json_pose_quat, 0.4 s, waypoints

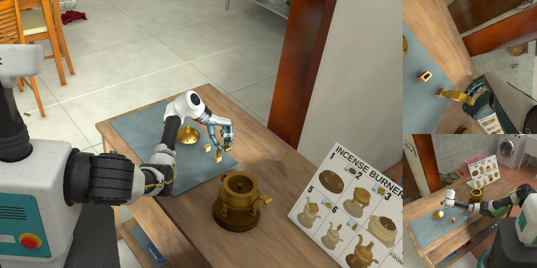R 542 -453 106, -38 -31 -87, 63 -78 1, 16, tips 15 30 124, 24 61 125, 7 62 125, -10 40 61, -21 39 55. Base. Camera -588 -384 1088, 77 1 -64, 5 -100 5
{"arm": {"position": [0.542, -0.453, 0.106], "rotation": [0.088, 0.911, 0.324, -0.239], "gripper": 0.016, "thumb": [0.015, 0.030, 0.124], "index": [0.024, 0.061, 0.125], "middle": [0.007, 0.062, 0.125], "ring": [-0.010, 0.040, 0.061], "little": [-0.021, 0.039, 0.055]}, "base": [0.000, 0.000, 0.000]}

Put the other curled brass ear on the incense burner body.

{"arm": {"position": [0.539, -0.457, 0.123], "rotation": [0.094, 0.870, 0.421, -0.239], "gripper": 0.002, "thumb": [0.017, 0.055, 0.115], "index": [0.022, 0.048, 0.121], "middle": [0.006, 0.051, 0.120], "ring": [-0.009, 0.041, 0.058], "little": [-0.021, 0.040, 0.052]}}
